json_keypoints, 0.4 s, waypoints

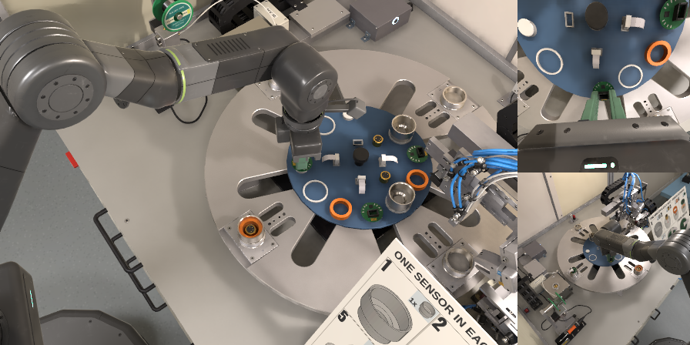R 718 98 45, 0 0 -100, -25 -97 0, 18. Base. Camera 479 -371 877, 16 48 -86, 93 -36 -3
{"arm": {"points": [717.6, 99.0, 165.0, 722.6, 116.9, 44.9, 713.0, 80.1, 45.1]}, "base": [0.0, 0.0, 0.000]}

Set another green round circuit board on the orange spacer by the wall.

{"arm": {"points": [668.1, 65.5, 197.3, 668.9, 75.1, 77.3, 667.9, 54.7, 77.3]}, "base": [0.1, -0.1, 0.000]}
